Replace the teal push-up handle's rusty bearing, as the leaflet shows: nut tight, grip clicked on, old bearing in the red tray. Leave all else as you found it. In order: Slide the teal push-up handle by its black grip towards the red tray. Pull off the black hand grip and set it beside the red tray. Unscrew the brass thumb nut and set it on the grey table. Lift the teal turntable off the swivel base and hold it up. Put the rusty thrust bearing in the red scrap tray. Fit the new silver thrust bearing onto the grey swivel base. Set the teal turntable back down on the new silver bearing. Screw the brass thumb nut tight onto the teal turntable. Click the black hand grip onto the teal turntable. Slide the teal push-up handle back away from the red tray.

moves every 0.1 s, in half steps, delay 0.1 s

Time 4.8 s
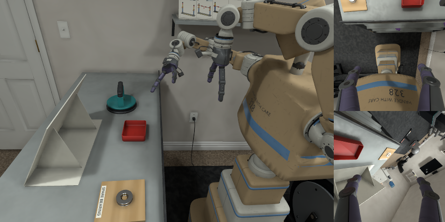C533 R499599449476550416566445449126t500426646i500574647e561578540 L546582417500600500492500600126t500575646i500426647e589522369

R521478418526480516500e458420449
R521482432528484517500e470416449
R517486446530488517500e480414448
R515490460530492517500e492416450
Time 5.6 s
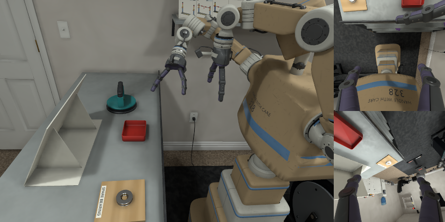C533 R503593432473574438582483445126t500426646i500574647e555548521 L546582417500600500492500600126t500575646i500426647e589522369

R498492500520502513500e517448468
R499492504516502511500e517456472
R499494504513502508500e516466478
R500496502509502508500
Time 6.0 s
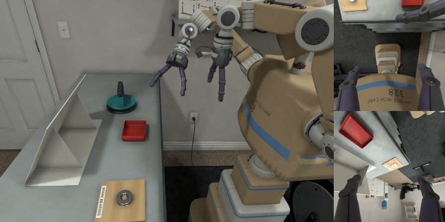C533 R503592433467578447582496443126t500426646i500574647e557541517 L546582417500600500492500600126t500575646i500426647e589522369

R500498500505502505500
hold
R502500498
hold
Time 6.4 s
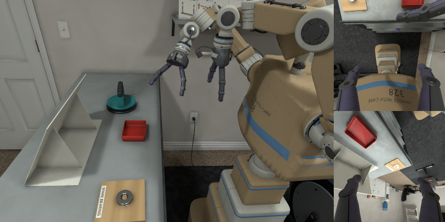C533 R502591433464579449581500442126t500426646i500574647e559539515 L546582417500600500492500600126t500575646i500426647e589522369

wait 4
R505504497
hold
hold
hold
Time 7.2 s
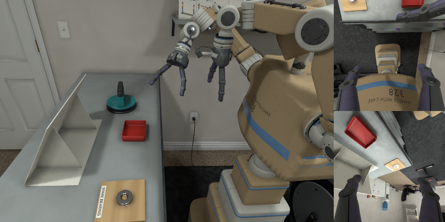C533 R502591433464579449581500442126t500426646i500574647e559539515 L546582417500600500492500600126t500575646i500426647e589522369

B502500496
B506498487
B511496476
B516494464
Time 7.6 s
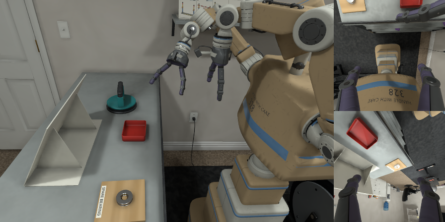C533 R501591436463579450580500440126t500426646i500574647e559539516 L544582418500600500495500600126t500575646i500426647e587522370

B522493453
B526491443
R503502496 B530489435
B533488427
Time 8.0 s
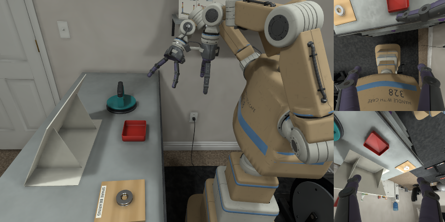C533 R496591455457579456571499429126t500426646i500574647e564539525 L536582431500600500509500600126t500575646i500426647e574523377

B535487422
B536486420
B537486419
R503500496502500500500 B537486418
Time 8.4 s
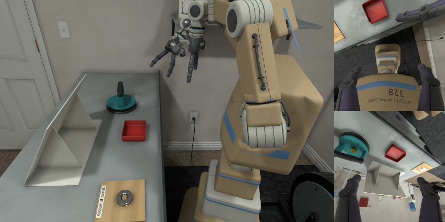C533 R494591486448579467553499415126t500426646i500574647e576539538 L528582454500600500531500595126t500575646i500426647e553522391

B535486421
B534487424
B531489432
B528490439
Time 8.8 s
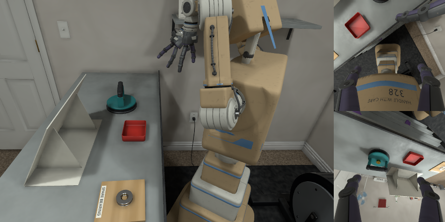C533 R500591519441579481531500405126t500426646i500574647e594538551 L525582480500600500554500584126t500575646i500426647e532522416

B523492449
B519493457
B514495470
B509497482
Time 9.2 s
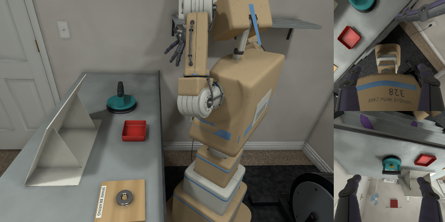C533 R506591534440579488519500402126t500426646i500574647e602538554 L526582493500600500563500578126t500575646i500426647e525522427

hold
hold
hold
hold
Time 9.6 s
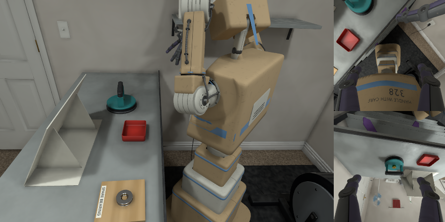C533 R507591537439579489517500402126t500426646i500574647e604538555 L526582495500600500565500576126t500575646i500426647e524522430

hold
R500502498 L490508498500502502500
L476514498502506502500t500495500i500506500
L455522501503512505500t500488500i500512500
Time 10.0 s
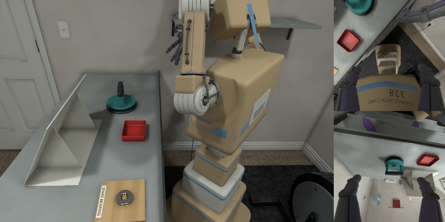C533 R507591537439579489517500401126t500426646i500574647e604538555 L525583495499600500565501576126t500574646i500426647e524522431

L436532506503516507500t500488500i500512500
L415542511502520511500t500490500i500511500
L404546515504524511500t500493500i500511500
L400548514506526511500t500495500i500511500
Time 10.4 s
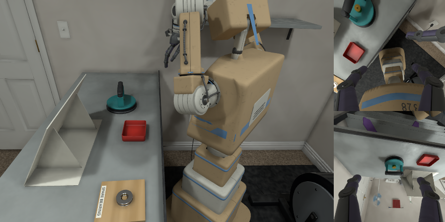C533 R507591537439579489517500401126t500426646i500574647e604538555 L508591498494600502576503565099t500559646i500443647e517524432

L398548514508526513500t500495500i500511500e457516515
L399548512508526513500t500494500i500511500e448524520
L398548514508526511500t500493500i500511500e440528519
L396550514508524511500t500492500i500511500e439532516
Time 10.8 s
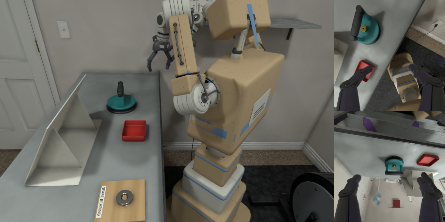C533 R507591537439579489517500401126t500426646i500574647e604538555 L489599502488599508585506552081t500553646i500455647e509527435

L399548512508524511500t500492500i500505500e437534514
L396550514508526511500t500492500i500504500e433542512
L398548514510526512500t500492500e432546509
L396548514510526512500t500493500e437548504
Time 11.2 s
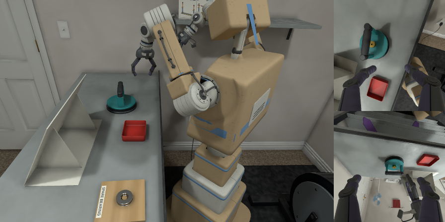C533 R507591537439579489517500401126t500426646i500574647e604538555 L468609505483597515592510537064t500543646i500462647e495534437

L399546512511524510500t500493499i500515497
L409542510509522509500t500498500i500501500
L422536508509518508500i500498500
L446526506507514505500
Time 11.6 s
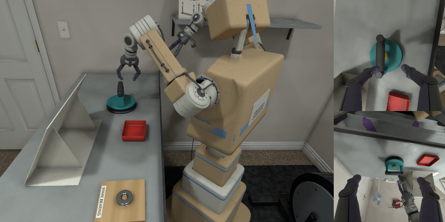C533 R507591537439579489517500401126t500426646i500574647e604538555 L448618509481595524597514521051t500536646i500469646e483544438

L465518502506508503500
L486508500504504503500
hold
hold
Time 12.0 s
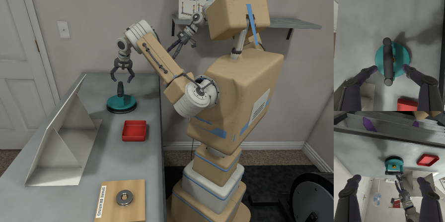C533 R507591537439579489517500401126t500426646i500574647e604538555 L441621510480594528597516516056t500537646i500465646e479547437

L503502496
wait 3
L503504494
hold
hold
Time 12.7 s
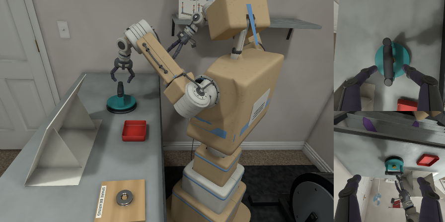C533 R507591537439579489517500402126t500426646i500574647e604538555 L441621510480594528597516517056t500537646i500465646e479547437

hold
L499508496
L496514497
L494526499
L492534501
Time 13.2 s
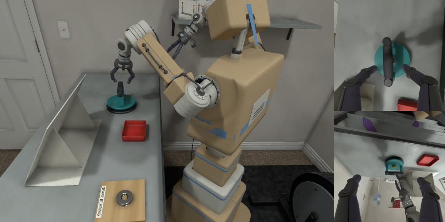C533 R507591537439579489517500402126t500426646i500574647e604538555 L441623510480594528597516517056t500537646i500465646e478549438

L491542503
L491542505
L493540505
L495534505t500494499i500506500
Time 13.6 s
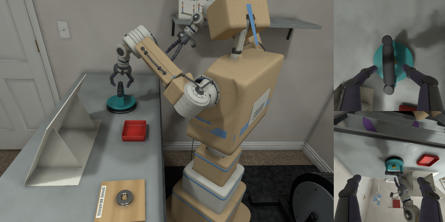C533 R507591537439579489517500401126t500426646i500574647e604538555 L439630511480594528597515517056t500537646i500465646e477553440

L497524504t500488499i500512500
L498514500t500488500i500512500
Lt500489500i500512500
Lt500496499i500507498
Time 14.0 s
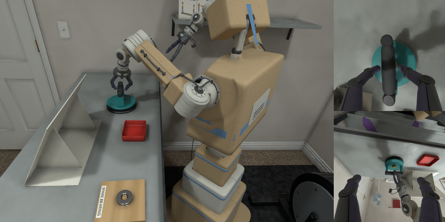C533 R507591537439579489517500402126t500426646i500574647e604538555 L438635513480594528597516517036t500527646i500474647e476557442

L503502496t500487495i500521492
Lt500476488i500538480
Lt500468483i500545472
hold
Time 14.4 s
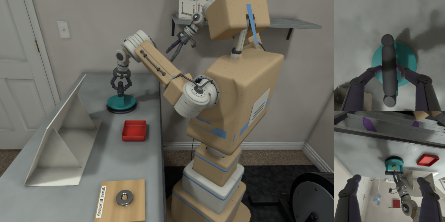C533 R507591537439579489517500402126t500426646i500574647e604538555 L438635513480594528597516517026t500522645i500478645e476557442

Lt500468484i500546472
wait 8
L501498496
hold
hold
L503498494
hold
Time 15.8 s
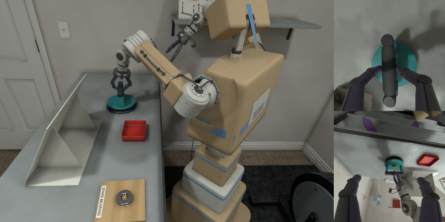C533 R507591537439579489517500402126t500426646i500574647e605538555 L438635513480594528597516517026t500521644i500478645e476557442

hold
R500510490 L503498494
R497522481500500502500t500505500i500494500 L508498491
R493542468499500504500t500512500i500488500 L517496484
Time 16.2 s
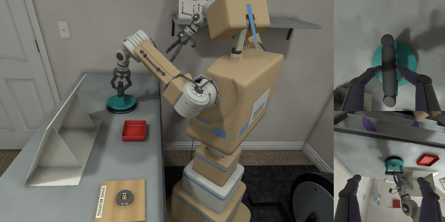C533 R506592536439579489517500402126t500426646i500573647e604539556 L438635512480594528597516517026t500521644i500478645e476556441

R489558458499500506500t500511500i500489500 L530496475
R485572443499498508500t500510499i500490499 L547496461i500548470
R485582433499498508500t500507500i500489500 L559496451e488468464
R483592430499500508500t500506500i500489500 L563498449498500498500e486474463
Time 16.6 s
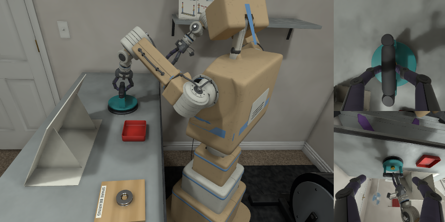C533 R503603529437577489518500402105t500439646i500560647e599542557 L442635510479594528597516517026t500520644i500477646e475552437

R481594432499500508500t500505500i500488500 L561498451e485480465
R481594432498498510500t500506500i500489500 L560498453e489480466
R482592434498498510500t500507500i500489500 L560496453e495480471
R482594434499500508500t500508500i500488500e422550483 L562496453
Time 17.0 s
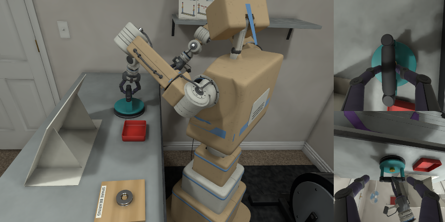C533 R499623513432572487519500402081t500447646i500545647e581552557 L454635500479594529597516517026t500520645i500477646e471547428

R482590436499500508500t500508500i500490500e424558480 L560498455
R483582441499500508500t500508500i500495500e434560479 L551498462
R487568453499500508500t500508500i500496500e452552482 L537498472
R491550466t500509500 L525500484
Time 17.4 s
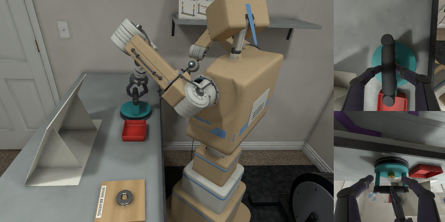C533 R494641501429569486519500402061t500458646i500535647e566565552 L464635492479594528597516517026t500520645i500477646e471545424

R495532479499500504500t500503500i500492499
R498516489t500515497i500476493
Rt500505499i500494499
Rt500501500i500508501
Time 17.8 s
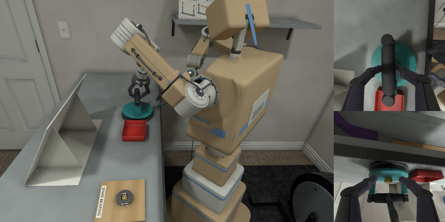C533 R493646497427567486519500402043t500466646i500525645e563569551 L465635491479594528597516517026t500520645i500477646e471544424

Ri500514503
Rt500497501
L509500493
R504502501
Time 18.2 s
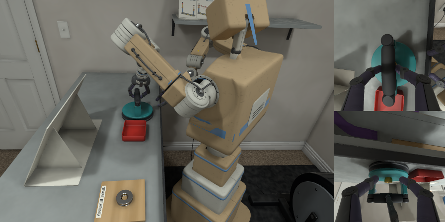C533 R493646497427567486519500402048t500467646i500532646e563569551 L465635491479594528597516517026t500520645i500477646e471544424

R504502503
hold
hold
hold
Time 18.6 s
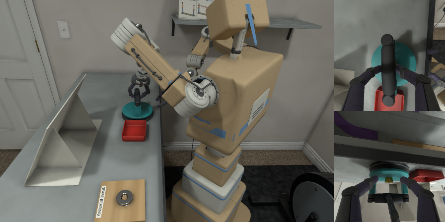C533 R493646498427567486519500402049t500466646i500533646e563569551 L465635491479594528597516517026t500520645i500477646e470544424

Lt500484494i500528489
L509498493t500499500i500501500
R496504497499498504500 Lt500502500i500498500
R487506494499500508500 Lt500504500i500497500
R473510492498500512500 Lt500509500i500495499
R459514489498500514500 L502502500498500500500t500509501i500495499
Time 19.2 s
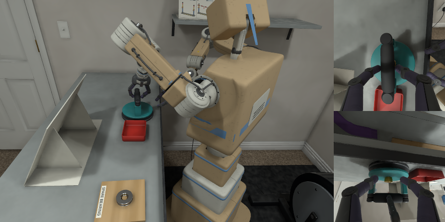C533 R492647497425565486519500402050t500466646i500533646e563571551 L466634491480594528597516517033t500522645i500472647e471544424

R449516490496500514500 L500504502491500494500i500496499
R445514489496500510500 L498504502482498487500t500503501i500499500
R445512489499500506500 L494502501473498481500t500502500
R449510488e476502472 L493500503467498476500t500494500i500505500
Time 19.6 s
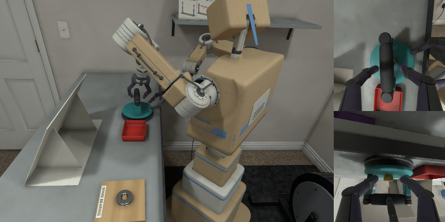C533 R480649495420558484519500402050t500466646i500533646e559581549 L466635491486597519598511516046t500531646i500468646e473546428

R459510491 L495498503469500479500t500488500i500512500
R473512494 L499498504478500484500
R488516496 L502498500487500492500t500496499i500506499
R496516497 Lt500486495i500522492
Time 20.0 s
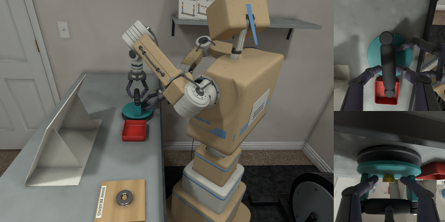C533 R472651493420558484519500402050t500466646i500533646e556582545 L464634491498600501599501515030t500522646i500475647e477548437

R500514500 L502502498500500500500t500474487i500539480
R502512498 L502502498t500467482i500547471
hold
Lt500468482i500548470
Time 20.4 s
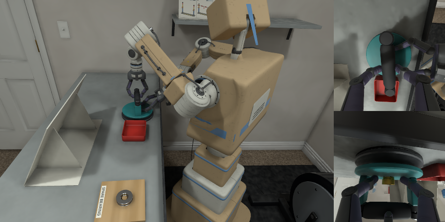C533 R472652493419557485519500402049t500466646i500532646e556584545 L465634491500600500599500515026t500520645i500477646e478549438

L502500498
Ri500501501
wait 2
L502498498
Ri500502501 L502496498
L502494498
L502488498
L502484498
